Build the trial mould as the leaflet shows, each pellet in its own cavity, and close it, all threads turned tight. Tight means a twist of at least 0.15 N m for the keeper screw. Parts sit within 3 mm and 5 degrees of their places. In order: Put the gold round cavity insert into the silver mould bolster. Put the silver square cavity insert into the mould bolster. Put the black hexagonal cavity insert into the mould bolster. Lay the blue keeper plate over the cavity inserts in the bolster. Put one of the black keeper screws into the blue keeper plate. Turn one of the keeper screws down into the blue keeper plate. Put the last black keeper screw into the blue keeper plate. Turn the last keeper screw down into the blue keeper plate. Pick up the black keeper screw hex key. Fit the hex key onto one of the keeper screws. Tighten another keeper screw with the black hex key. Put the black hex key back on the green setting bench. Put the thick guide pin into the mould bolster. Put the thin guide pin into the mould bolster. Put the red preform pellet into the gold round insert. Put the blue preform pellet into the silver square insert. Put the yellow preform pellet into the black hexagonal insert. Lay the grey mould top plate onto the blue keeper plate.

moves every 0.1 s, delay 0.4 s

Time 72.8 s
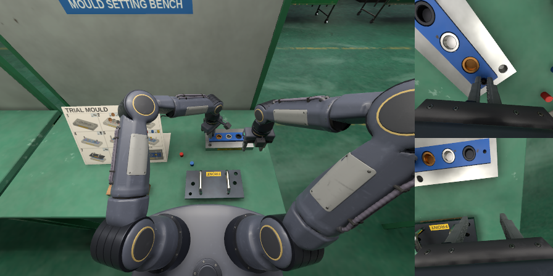C555 R551648339500600500600500499064e574538284 L507672374499600500425500434011e451579331 E500554

hold
hold
L499500499500497500500
L499500500500484500500
L499500499500468500500
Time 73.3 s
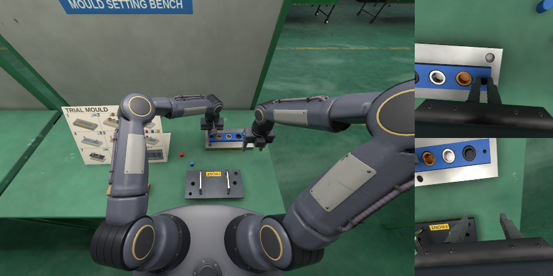C555 R551648339500600500600500499064e574538284 L507672374500600501400500503018e448582333 E500554

L500499499500456500500e505496499
L500499499500450500500
L499499499500447500500
L499499499500447500500
L500498499500447500500
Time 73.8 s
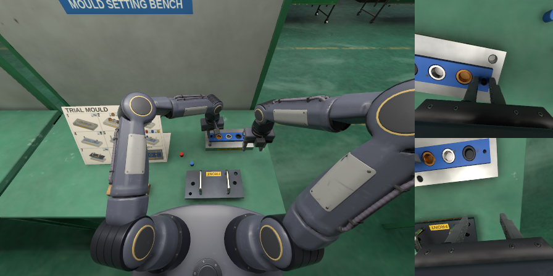C555 R551648339500600500600500499064e574538284 L507672374500600500402500481021e449581332 E500554

L500499499500446500500
L500499499500447500500
L499499499500446500500
L499499499500447500500
L499499499500447500500e509495496
